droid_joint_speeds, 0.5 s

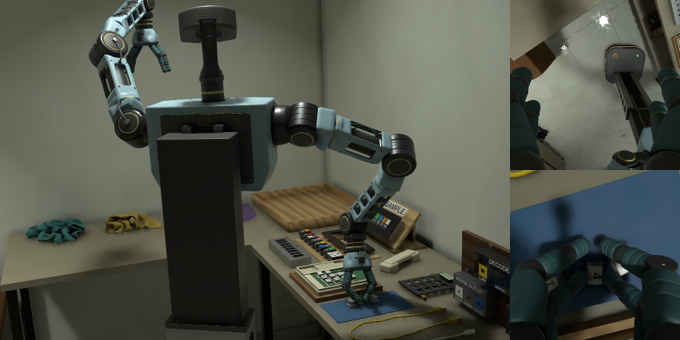R joints 42 67 -100 99 67 -61 -63, 215 -365 28, -36 -10 -93, -26 96 0, 7, tips 19 -11 131, 19 12 130, -19 14 131, -19 -14 131. L joints 153 30 -142 51 136 -115 96, 470 346 710, 0 0 -100, 0 -100 0, 112, tips 19 66 131, 19 -66 131, -19 -66 131, -19 66 131. Torso joints 885. Base. Camera -1552 -482 836, 95 22 -22, 22 -97 -6

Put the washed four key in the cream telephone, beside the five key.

[0.08, 0.18, 0.09, 0.23, 0.13, -0.14, 0.19, 0.93, 0.000, -0.007, 0.004, 0.000, 0.012, 0.006, 0.000, 0.007, 0.005, 0.000, -0.011, 0.005, 0.00, 0.00, 0.00, 0.00, 0.00, 0.00, 0.00, 0.00, 0.000, 0.000, 0.000, 0.000, 0.000, 0.000, 0.000, 0.000, 0.000, 0.000, 0.000, 0.000, 0.000, 0.000, 0.000, 0.000]
